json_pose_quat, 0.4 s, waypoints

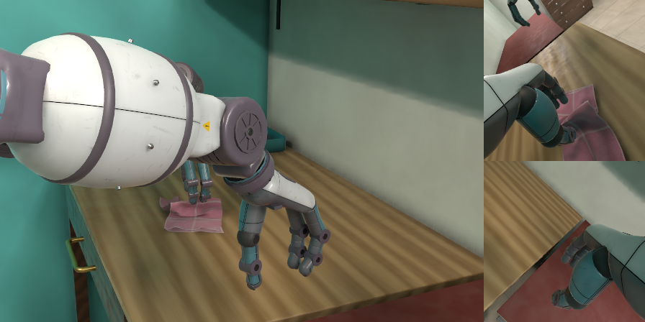R 578 -438 139, -1 0 -100, 94 35 -1, 62, tips 21 17 154, 30 99 155, 6 99 154. L 581 97 64, 5 1 -100, -3 100 1, 51, tips 21 -22 153, 30 -93 154, 6 -93 154. Base. Camera 288 -1158 543, 30 91 -30, 95 -31 1
{"right": {"position": [0.578, -0.438, 0.139], "rotation": [0.001, -0.571, -0.821, 0.004], "gripper": 0.062, "thumb": [0.021, 0.017, 0.154], "index": [0.030, 0.099, 0.155], "middle": [0.006, 0.099, 0.154]}, "left": {"position": [0.581, 0.097, 0.064], "rotation": [0.023, -0.016, 1.000, 0.005], "gripper": 0.051, "thumb": [0.021, -0.022, 0.153], "index": [0.030, -0.093, 0.154], "middle": [0.006, -0.093, 0.154]}, "base": [0.000, 0.000, 0.000]}

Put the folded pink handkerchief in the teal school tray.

{"left": {"position": [0.581, 0.097, 0.027], "rotation": [0.004, 0.012, 1.000, 0.004], "gripper": 0.050, "thumb": [0.021, -0.023, 0.153], "middle": [0.006, -0.094, 0.154]}}
